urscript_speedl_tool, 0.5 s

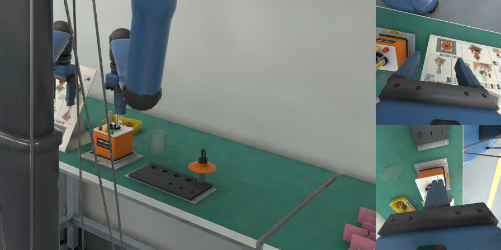R -172 575 1681, 1 100 0, -57 0 -82, 2. L -381 585 1786, 0 100 0, -82 0 57, 79. Base. Camera 765, 2 34 94, 100 -7 0

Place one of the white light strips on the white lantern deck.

speedl(in_tool([-0.099, -0.029, 0.033, -0.01, -0.01, -0.02]), a=5) # right
rq_move(254) # right
speedl(in_tool([0.000, 0.000, 0.000, 0.00, 0.00, 0.00]), a=5) # left
rq_move(39) # left
set_base([0.000, 0.000, 0.000])
